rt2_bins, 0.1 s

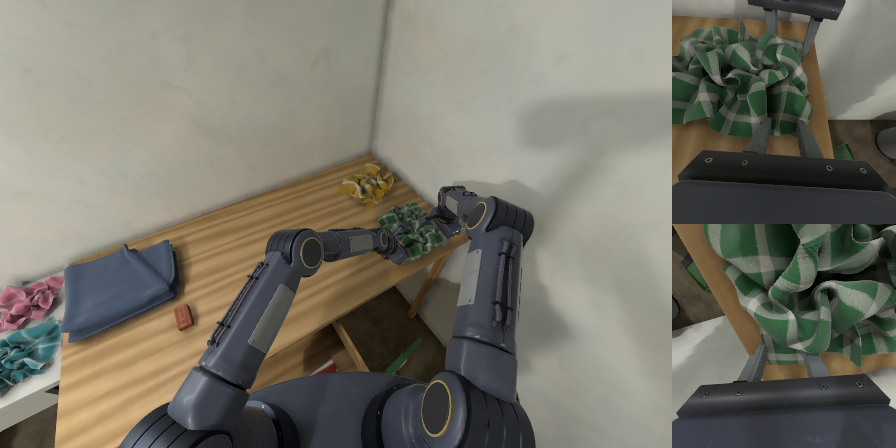R 630 -461 816, 6 -16 -99, 97 25 1, 50. L 573 -306 817, 24 -64 -73, -94 -35 -1, 36. Base. Head -6 49. Camera 65 -8 1596, 65 -6 -76, -10 -100 0

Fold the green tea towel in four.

0 128 128 128 128 128 128 137 128 128 128 128 128 128 171 128 128 128 128 128
